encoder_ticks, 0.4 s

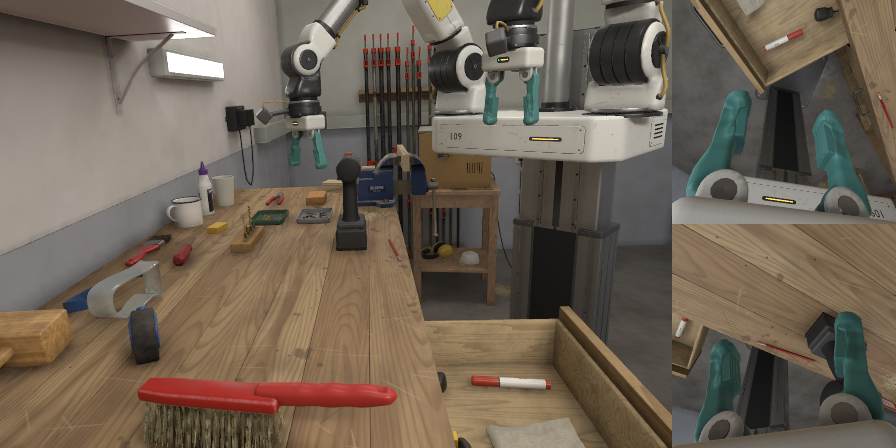R joints 11 28 -1 108 1 44 -12, 453 -262 1112, 0 0 -100, 0 -100 0, 72. L joints -6 4 2 123 0 53 8, 381 138 1198, 0 0 -100, 0 -100 0, 48. Torso joints 836. Camera 1056 519 1238, -63 -73 -25, -75 66 -5
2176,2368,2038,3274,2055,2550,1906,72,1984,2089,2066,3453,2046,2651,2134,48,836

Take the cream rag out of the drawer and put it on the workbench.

2176,2368,2038,3274,2055,2550,1906,72,2019,2220,2038,3460,2041,2511,2111,29,836
